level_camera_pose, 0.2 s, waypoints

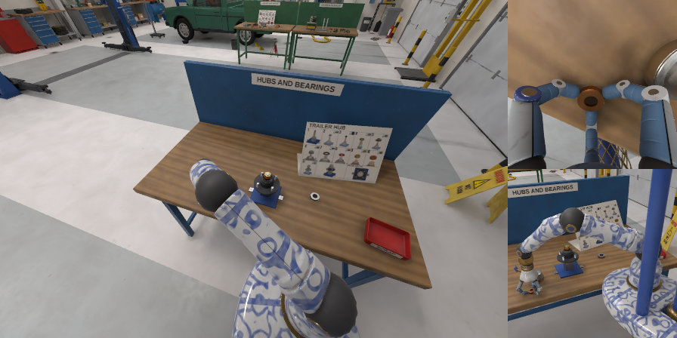R -201 760 463, 0 100 0, 98 0 -20, 36, tips 0 -28 133, 22 12 132, -22 11 132. Base. Camera 759, 0 75 67, 100 0 0
R450690366500600500598500480036t500500500i500500500m500500500 B500500500

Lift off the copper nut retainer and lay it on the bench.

R450687366500600500598500480048t500494501i506504500m494505500
